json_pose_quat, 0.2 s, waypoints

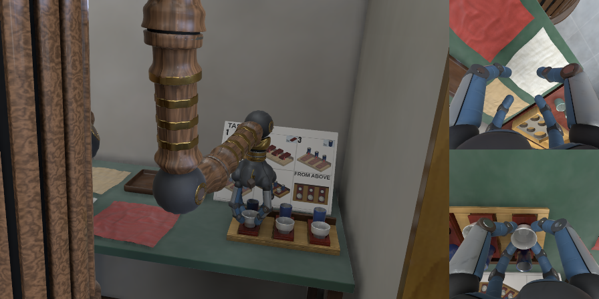R 557 -281 68, 0 0 -100, 56 83 0, 46, tips 0 -33 179, 34 0 179, 0 32 179, -34 0 179. L 448 301 199, 0 -1 -100, -98 -18 0, 79, tips 0 50 179, 49 0 179, 0 -49 179, -49 0 179. Base. Camera -587 -576 617, 91 31 -28, 34 -94 6
{"right": {"position": [0.557, -0.281, 0.068], "rotation": [0.001, 0.291, 0.957, 0.001], "gripper": 0.046, "thumb": [0.000, -0.033, 0.179], "index": [0.034, 0.000, 0.179], "middle": [0.000, 0.032, 0.179], "ring": [-0.034, 0.000, 0.179]}, "left": {"position": [0.448, 0.301, 0.199], "rotation": [0.002, 0.769, -0.639, 0.003], "gripper": 0.079, "thumb": [0.000, 0.050, 0.179], "index": [0.049, 0.000, 0.179], "middle": [0.000, -0.049, 0.179], "ring": [-0.049, 0.000, 0.179]}, "base": [0.000, 0.000, 0.000]}

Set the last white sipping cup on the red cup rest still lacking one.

{"right": {"position": [0.557, -0.281, 0.065], "gripper": 0.031, "thumb": [0.000, -0.023, 0.175], "index": [0.019, -0.002, 0.173], "middle": [0.000, 0.021, 0.173], "ring": [-0.021, -0.002, 0.174]}}
